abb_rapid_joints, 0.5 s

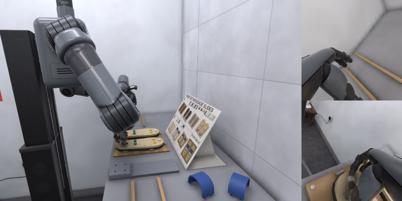R joints 27 36 -86 113 50 -44 -34, 234 60 33, -1 3 -100, -37 93 3, 3, tips 17 31 107, 25 57 109, 6 45 63, -14 43 56. L joints -28 30 -10 127 -13 -86 79, 359 401 159, -1 0 -100, -47 -88 0, 96, tips 16 13 122, 29 -106 123, 6 -107 125, -13 -40 67. Torso joints 817. Base. Camera 174 -812 479, 26 94 -23, 96 -27 -3
T_ROB_R: MoveAbsJ [26.6,35.7,-85.6,112.7,49.5,-44.1,-34.4], vmax, fine, tool0;
T_ROB_R: g_MoveTo 3.4;
T_ROB_R: Set_thumb [17.3,31.3,107.2];
T_ROB_R: Set_index [24.9,57.3,108.8];
T_ROB_R: Set_middle [5.6,45.1,63.4];
T_ROB_R: Set_ring [-13.5,42.6,56.3];
T_ROB_L: MoveAbsJ [-27.8,29.8,-9.6,127.5,-13.0,-86.1,78.6], vmax, fine, tool0;
T_ROB_L: g_MoveTo 96.0;
T_ROB_L: Set_thumb [16.4,13.3,121.6];
T_ROB_L: Set_index [29.1,-106.4,122.8];
T_ROB_L: Set_middle [5.6,-106.9,124.5];
T_ROB_L: Set_ring [-13.1,-40.4,66.6];
Set_torso [817.0];
Set_base [0.0,0.0,0.0];

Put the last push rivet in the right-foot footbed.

T_ROB_R: g_MoveTo 9.7;
T_ROB_R: Set_thumb [17.2,25.7,107.7];
T_ROB_R: Set_index [25.5,62.8,108.9];
T_ROB_R: Set_middle [5.6,44.9,63.5];
T_ROB_R: Set_ring [-13.4,42.2,56.9];
T_ROB_L: Set_thumb [16.5,13.4,122.0];
T_ROB_L: Set_index [29.7,-107.2,123.1];
T_ROB_L: Set_middle [5.6,-107.1,124.5];
T_ROB_L: Set_ring [-13.3,-40.4,66.7];
